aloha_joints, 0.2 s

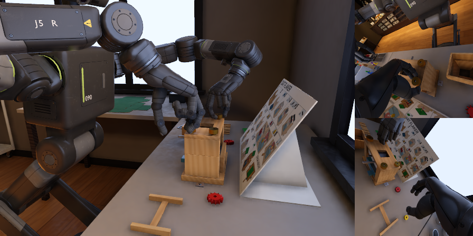R joints 137 69 -118 120 95 -57 19, 447 -245 221, 0 0 -100, 85 53 0, 40, tips 15 19 124, 24 74 125, 6 74 125, -10 40 66, -21 39 59. L joints 109 20 -107 61 143 -91 -100, 509 83 165, 0 1 -100, 74 67 1, 28, tips 15 -25 124, 24 -68 125, 6 -68 125, -10 -43 56, -22 -42 51. Torso joints 225. Base. Camera 573 -701 377, -25 93 -28, 97 25 -2
[1.898, 0.347, -1.869, 1.073, 2.489, -1.593, -1.739, 0.29, 0.015, -0.025, 0.124, 0.024, -0.068, 0.125, 0.006, -0.068, 0.125, -0.010, -0.043, 0.056, -0.022, -0.042, 0.051, 2.385, 1.207, -2.062, 2.098, 1.663, -0.990, 0.338, 0.41, 0.015, 0.019, 0.124, 0.024, 0.074, 0.125, 0.006, 0.074, 0.125, -0.010, 0.040, 0.066, -0.021, 0.039, 0.059, 0.225, 0.000, 0.000, 0.000]

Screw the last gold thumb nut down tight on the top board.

[1.919, 0.536, -1.835, 1.346, 2.411, -1.239, -1.253, 0.30, 0.015, -0.025, 0.124, 0.024, -0.069, 0.125, 0.006, -0.068, 0.125, -0.010, -0.041, 0.062, -0.021, -0.040, 0.056, 2.388, 1.209, -2.061, 2.099, 1.665, -0.993, 0.337, 0.41, 0.014, 0.019, 0.125, 0.024, 0.074, 0.125, 0.006, 0.074, 0.125, -0.010, 0.040, 0.066, -0.022, 0.039, 0.060, 0.225, 0.000, 0.000, 0.000]
